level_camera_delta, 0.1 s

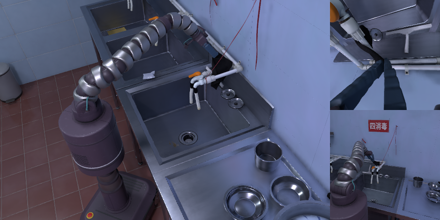R 194 1156 1675, 60 80 -7, -20 23 95, 2. Camera 1409, -7 69 72, 99 10 0

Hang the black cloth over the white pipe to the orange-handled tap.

R495534513498502498498
